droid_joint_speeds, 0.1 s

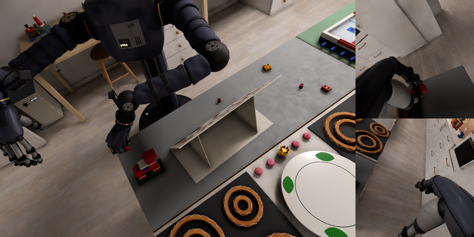R joints 85 43 -53 92 -111 92 -154, 610 -227 334, 0 0 -100, 97 25 0, 96, tips 15 -12 123, 21 106 124, 4 106 125, -13 107 122, -28 104 102. L joints 89 22 -97 96 69 -51 33, 542 -53 124, 0 0 -100, -65 76 0, 11, tips 15 -32 125, 25 -57 126, 6 -59 125, -10 -42 56, -22 -42 51. Torso joints 665. Base. Camera 893 267 796, -55 -12 -83, 4 98 -17

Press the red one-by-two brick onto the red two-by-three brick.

[-0.07, 0.02, -0.01, 0.03, -0.02, -0.06, 0.01, 0.00, 0.000, 0.000, 0.000, 0.000, 0.000, 0.000, 0.000, 0.000, 0.000, 0.000, 0.000, 0.000, 0.000, 0.000, 0.000, 0.04, 0.30, 0.22, -0.30, 0.77, 0.02, -1.13, 1.00, 0.000, 0.000, 0.000, 0.000, 0.000, 0.000, 0.000, 0.000, 0.000, 0.000, 0.000, 0.000, 0.000, 0.000, 0.000, 0.030, 0.000, 0.000, 0.00]
